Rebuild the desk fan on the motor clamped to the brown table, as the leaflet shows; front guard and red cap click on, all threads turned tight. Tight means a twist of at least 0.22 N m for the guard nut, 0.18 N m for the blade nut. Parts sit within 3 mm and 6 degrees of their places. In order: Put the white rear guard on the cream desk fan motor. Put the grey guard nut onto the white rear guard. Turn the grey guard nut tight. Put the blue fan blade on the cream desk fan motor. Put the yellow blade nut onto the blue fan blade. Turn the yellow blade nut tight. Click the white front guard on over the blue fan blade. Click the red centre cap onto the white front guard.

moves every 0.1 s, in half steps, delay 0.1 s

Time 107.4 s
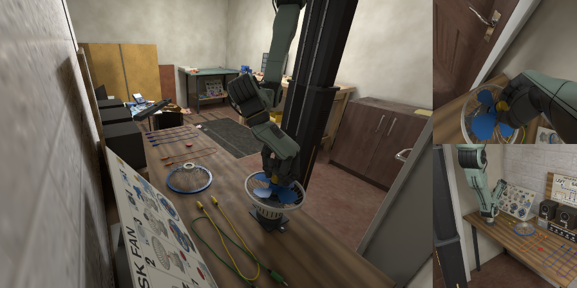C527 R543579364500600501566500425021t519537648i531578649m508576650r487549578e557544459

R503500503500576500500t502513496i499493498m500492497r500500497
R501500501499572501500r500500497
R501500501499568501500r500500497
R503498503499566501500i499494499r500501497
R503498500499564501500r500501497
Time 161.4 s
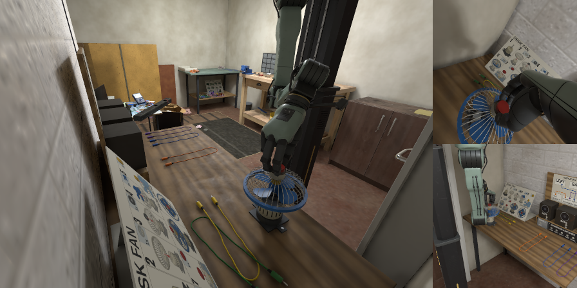C527 R544570364500600500427500432035t520528649i531583650m508581649r487551567e570547466

Rt500498500m500507502
Rt500499500m500501500r500498504
Rt500501500m500499500r500499506
Rm500498499r500499506
Rr500499507
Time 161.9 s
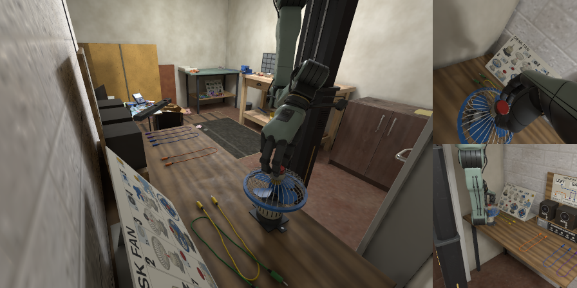C527 R544571364501600500427500432039t520527649i531584650m508586650r487550573e570547467

Rr500499506
Rr500499505
R500494500
R500486500
R500482500
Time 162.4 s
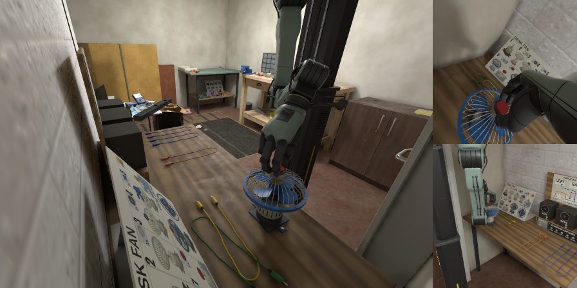C527 R544569364501600500427500432038t520528649i531584650m508585650r487548579e570547466

R499482499t500502500i500499500m501499500
R499486499t500505500i500495500m501495500
R499492499t500508500i500492500m500492500
Rt500510500i500490500m500490500
Rt500509500i500495500m500490500
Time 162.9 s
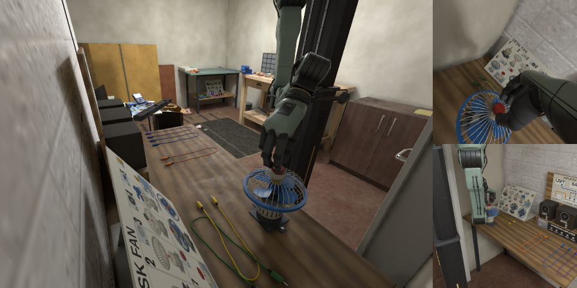C527 R543566363501600500427500432023t520535649i531577650m508578650r487548579e570547464

R501502501t500503500i500495500m500495500
R501506501t500503500i500496500m500496500
R500510500t500504499i499497499m500498499
R499510501t499500500i500499500m500499500
R499508501t500501500i500499500m500499500
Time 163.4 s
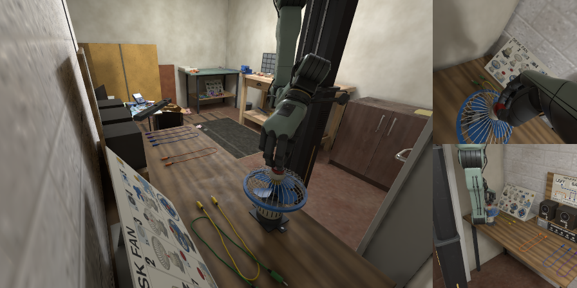C527 R544568364501600500427500432010t520542648i531571649m508571649r487548579e570547465

R500508500t500505499i500497500m500498500r500500498
R500512500r500500496
R501514501
R501516501r500500496
R500518500r500500497
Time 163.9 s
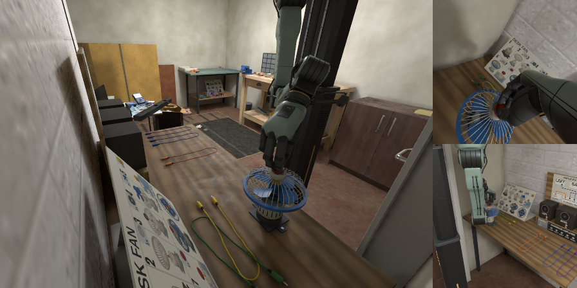C527 R544568363500600499427500432010t520541649i531570650m508569649r487549576e570547465

Rt500504499i499498499r500501497
Rt500503499i500499499m500501500
Rt500502499
Ri500499500m500501501r500500501
R499516501t501504499i499498500m500500501
R499512501t501505499m500499501
R500504503i499498499
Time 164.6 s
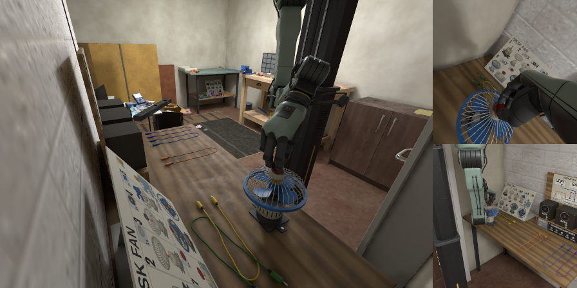C527 R544568363500600500427500432010t519541648i531571650m508569648r487549573e570547465

R500490503t500498500i500504500m500506502r500500501
R500472506t500485501i501515501m500517502r500499504
R504448520490500502500t500475501i500521501m500522501r500499506
R509438538480500504500t500478501i500520500m500520500
R511444548476500505500
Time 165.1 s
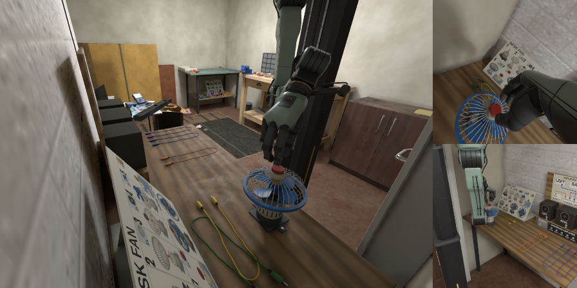C527 R545557369498599490427492432055t519519649i531593651m508593650r487548579e570548469

R509456546479500505500t500495499i500505499
R507470534486500504500t500499499
R504484520490500502500
R502494507
hold
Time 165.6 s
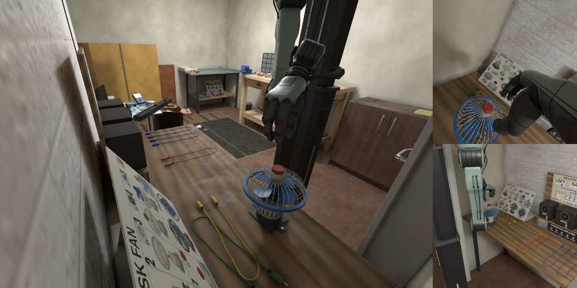C527 R546551375496598479427483434060t519517648i531596650m508596650r487548579e572550480

hold
hold
hold
hold
hold
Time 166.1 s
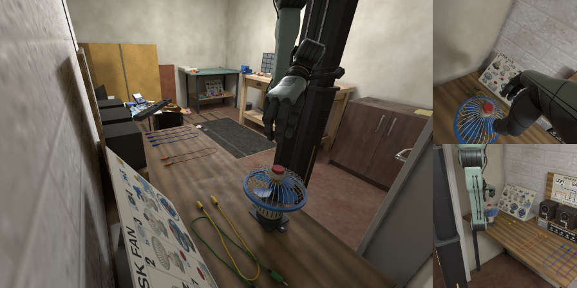C527 R546551375496598480427483434060t519517648i531596650m508596650r487548579e572550480

hold
hold
hold
hold
hold
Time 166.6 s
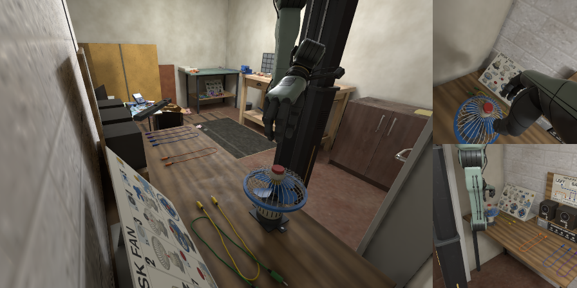C527 R546551375496598480427483434060t519517648i531596650m508596650r487548579e572550480

done
